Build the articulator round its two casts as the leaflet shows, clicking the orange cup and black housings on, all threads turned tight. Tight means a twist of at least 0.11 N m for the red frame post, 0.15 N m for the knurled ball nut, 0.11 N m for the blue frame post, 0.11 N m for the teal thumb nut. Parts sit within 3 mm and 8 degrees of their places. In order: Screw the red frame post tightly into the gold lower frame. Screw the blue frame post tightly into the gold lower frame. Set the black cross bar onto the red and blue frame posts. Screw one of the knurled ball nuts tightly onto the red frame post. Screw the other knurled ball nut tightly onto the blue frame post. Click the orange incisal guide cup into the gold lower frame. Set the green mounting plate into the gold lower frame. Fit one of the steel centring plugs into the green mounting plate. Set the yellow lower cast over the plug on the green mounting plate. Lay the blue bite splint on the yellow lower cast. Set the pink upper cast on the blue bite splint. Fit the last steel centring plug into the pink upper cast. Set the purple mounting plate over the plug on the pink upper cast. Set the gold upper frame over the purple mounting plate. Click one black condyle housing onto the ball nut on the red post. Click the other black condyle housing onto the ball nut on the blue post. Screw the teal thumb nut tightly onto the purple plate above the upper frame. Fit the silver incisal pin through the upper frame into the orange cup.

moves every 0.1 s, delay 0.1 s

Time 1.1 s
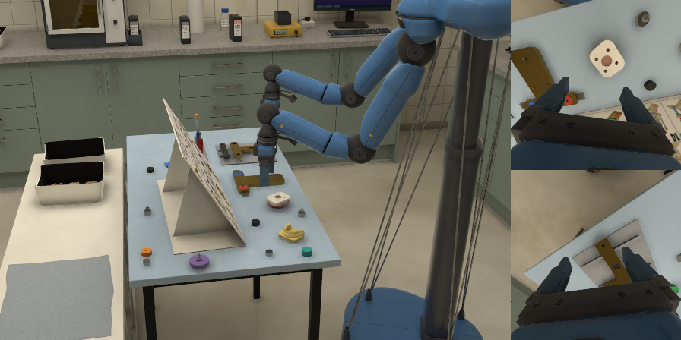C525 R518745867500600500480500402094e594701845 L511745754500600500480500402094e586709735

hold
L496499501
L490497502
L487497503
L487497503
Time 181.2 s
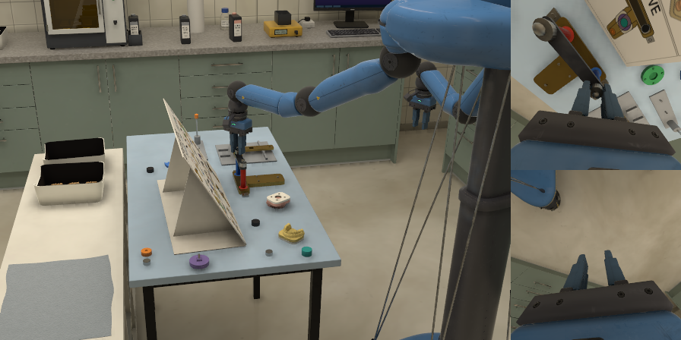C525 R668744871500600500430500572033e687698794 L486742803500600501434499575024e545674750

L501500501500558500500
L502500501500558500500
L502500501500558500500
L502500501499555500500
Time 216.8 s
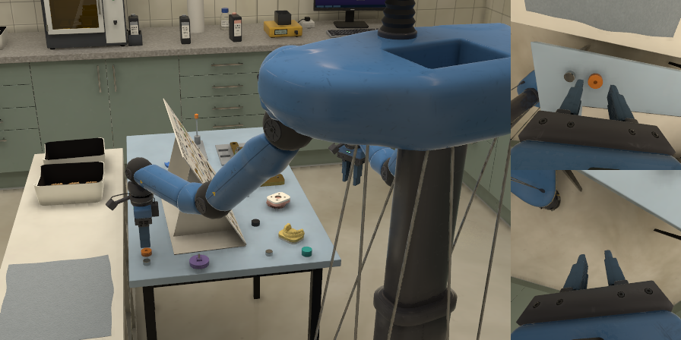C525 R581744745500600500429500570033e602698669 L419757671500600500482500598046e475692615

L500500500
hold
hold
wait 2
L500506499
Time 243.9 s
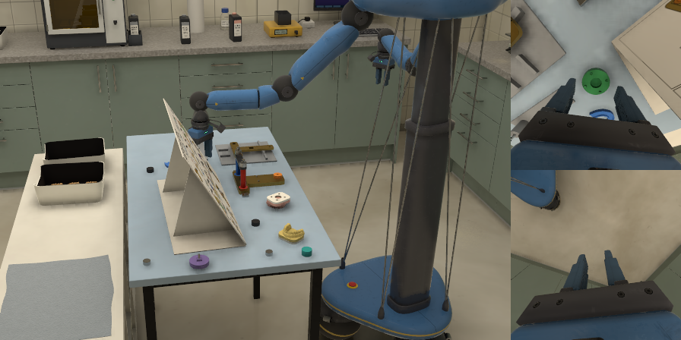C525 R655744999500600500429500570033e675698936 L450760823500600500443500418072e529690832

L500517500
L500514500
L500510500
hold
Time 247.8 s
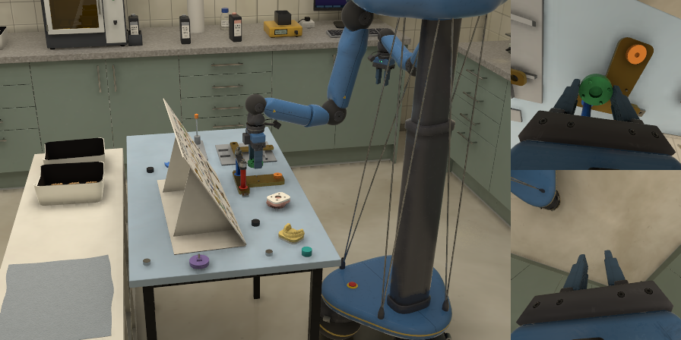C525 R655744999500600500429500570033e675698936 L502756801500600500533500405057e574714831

L504508472499492500500
L502509482499495500500
L501510492500497500500
L501506497
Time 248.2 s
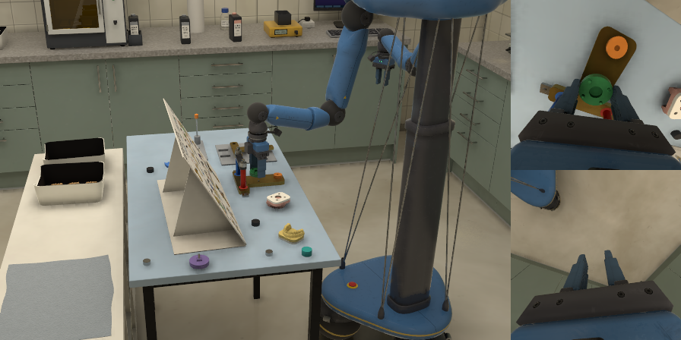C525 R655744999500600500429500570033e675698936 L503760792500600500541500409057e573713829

hold
L500500500
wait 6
L500501501
L500502501
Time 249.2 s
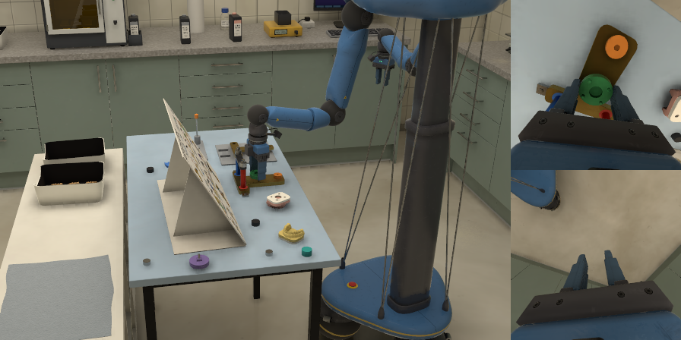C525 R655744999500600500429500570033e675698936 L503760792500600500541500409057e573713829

L500504500
L500505500
L500506500
L500505500
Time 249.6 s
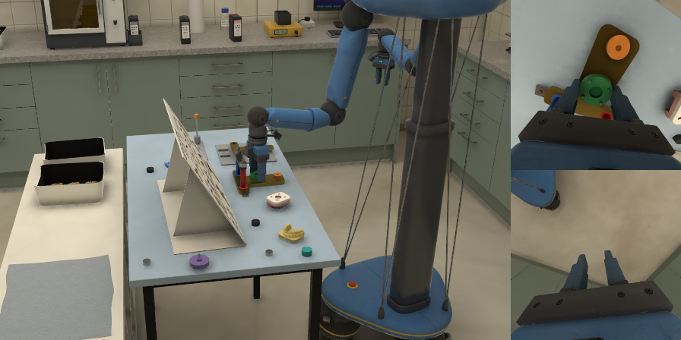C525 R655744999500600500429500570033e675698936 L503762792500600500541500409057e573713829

L500504500
L500503500
hold
hold
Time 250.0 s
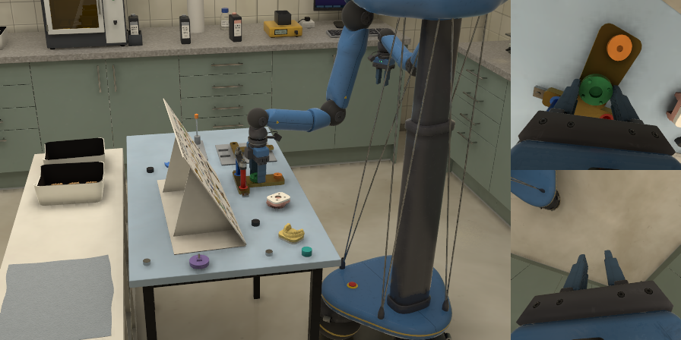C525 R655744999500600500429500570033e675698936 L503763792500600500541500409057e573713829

L499500500
hold
hold
hold
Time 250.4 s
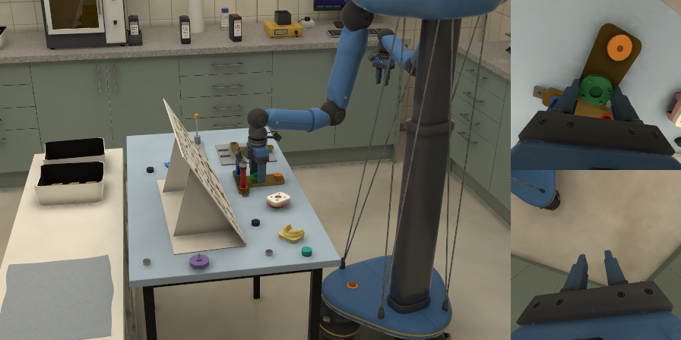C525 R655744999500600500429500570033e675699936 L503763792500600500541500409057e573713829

hold
L500500500
hold
hold
hold
L500500500500500500510
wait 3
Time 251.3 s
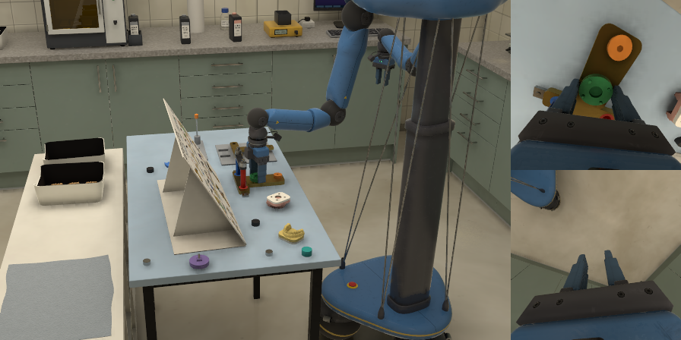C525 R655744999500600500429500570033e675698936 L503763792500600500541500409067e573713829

L500498500
L500492500
L501486501
L501484507
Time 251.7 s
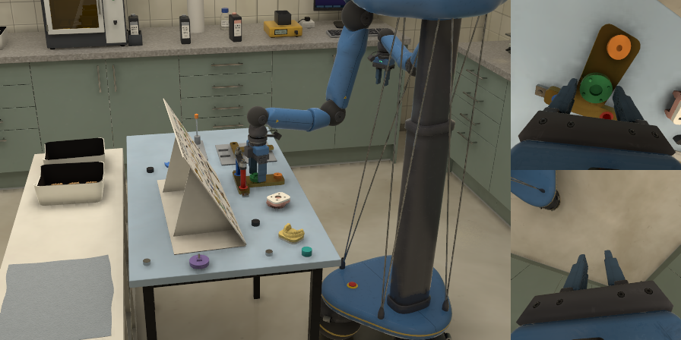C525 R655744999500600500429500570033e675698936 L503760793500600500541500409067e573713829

L502487515
L503491525
L504495534500499500500
L504497542
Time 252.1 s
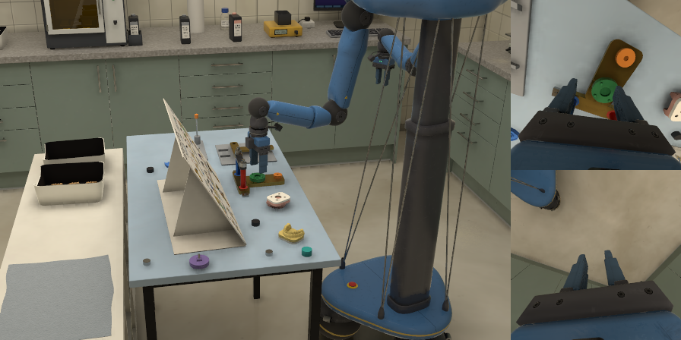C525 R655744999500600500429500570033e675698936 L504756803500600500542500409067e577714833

L505497548
L506497550
L506497551
L505497551
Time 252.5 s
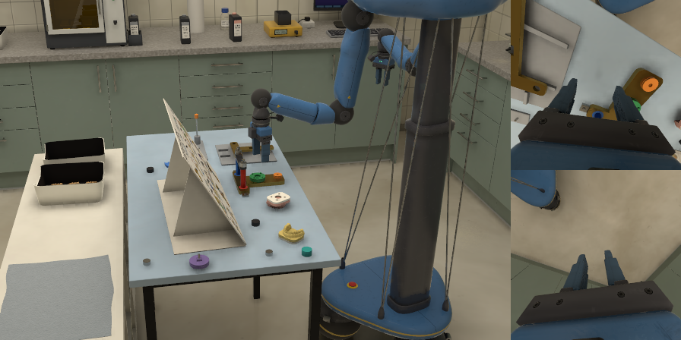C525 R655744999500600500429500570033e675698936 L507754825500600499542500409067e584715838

L505498551
L505498552
L506497552
L505497552501499500500
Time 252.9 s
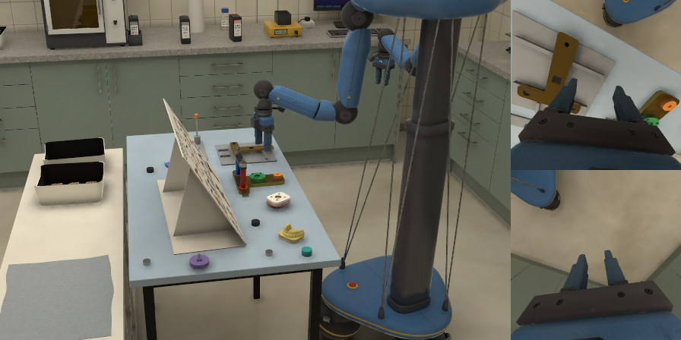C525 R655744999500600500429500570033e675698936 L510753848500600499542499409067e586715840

L505497552
L505497552
L505497551
L505497551
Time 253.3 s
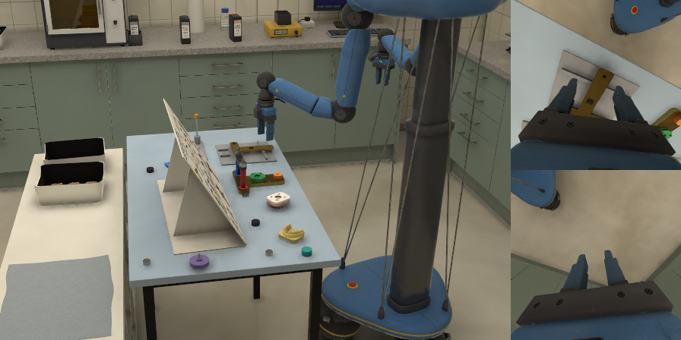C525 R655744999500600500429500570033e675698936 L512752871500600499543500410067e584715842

L505497551
L504497549
L504497544
L503498537
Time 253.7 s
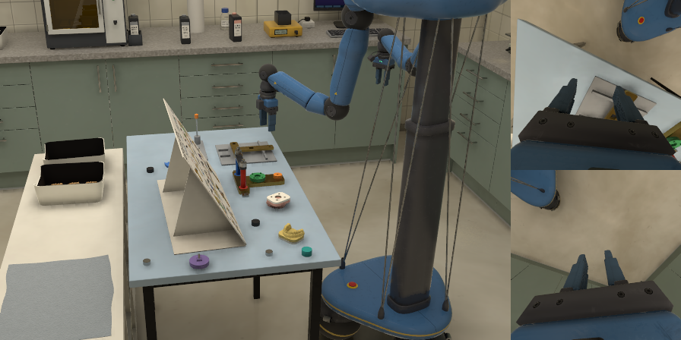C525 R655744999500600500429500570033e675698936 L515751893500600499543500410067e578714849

L502498530
L502498522
L501499514
L501499507500499500500
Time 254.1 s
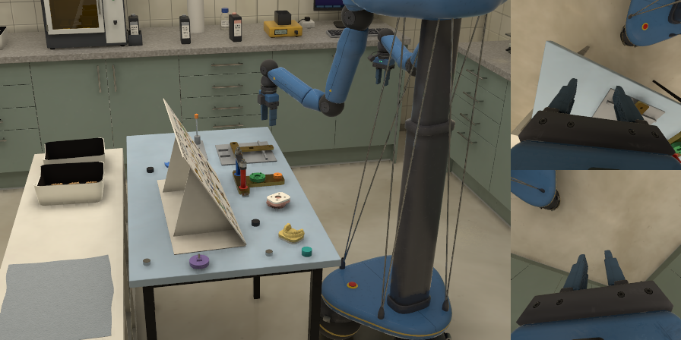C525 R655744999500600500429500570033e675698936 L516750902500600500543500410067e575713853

hold
hold
hold
B499501500
B495503501
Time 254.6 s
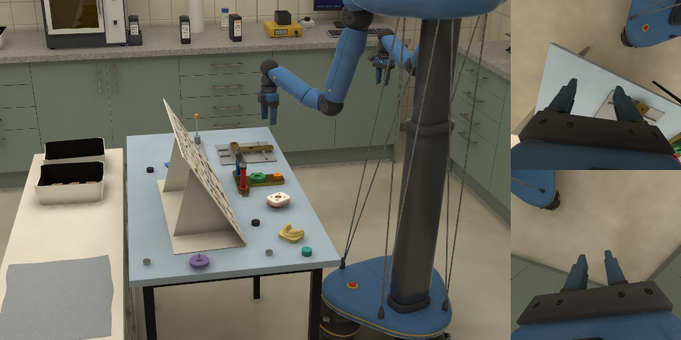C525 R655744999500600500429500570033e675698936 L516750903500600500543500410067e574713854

B491505503
B487507504
B483509505
B479512506
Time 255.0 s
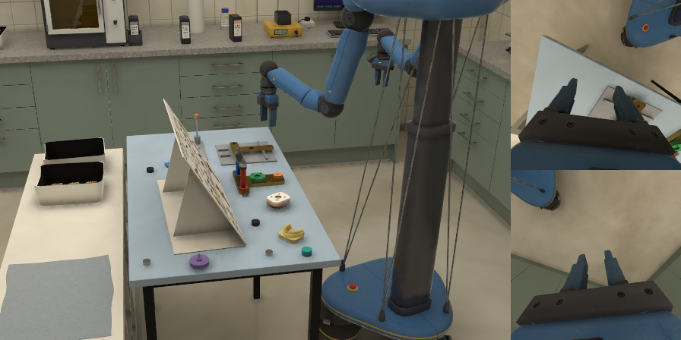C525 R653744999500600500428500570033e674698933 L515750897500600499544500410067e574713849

B475514508
B471516509
B468518509
B465520510
